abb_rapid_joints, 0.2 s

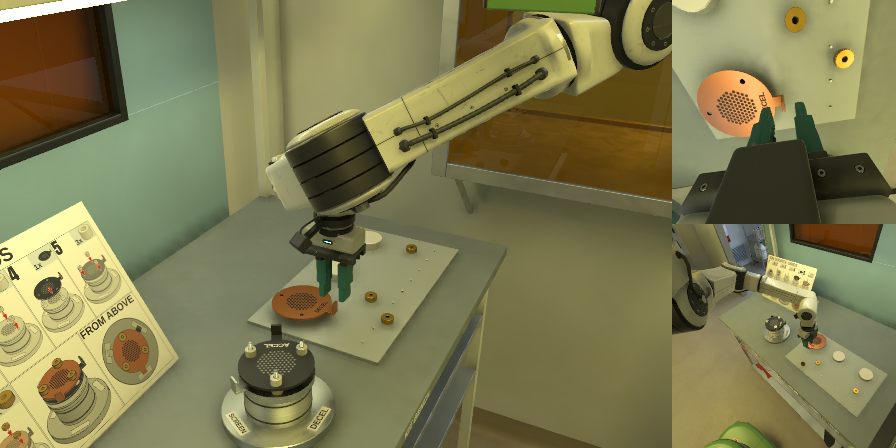R joints -44 71 116 99 -65 -69 34, 704 -68 76, 0 0 -100, -99 15 1, 27. Torso joints 551. Base. Camera 397 835 688, 28 -85 -45, -95 -32 0
MoveAbsJ [-44.0,70.8,116.4,99.0,-65.3,-69.0,34.4], vmax, fine, tool0;
g_MoveTo 27.2;
Set_torso [551.0];
Set_base [0.0,0.0,0.0];

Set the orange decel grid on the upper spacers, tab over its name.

MoveAbsJ [-43.9,70.8,116.6,98.9,-65.2,-68.6,34.4], vmax, fine, tool0;
Set_base [0.1,-0.1,0.0];
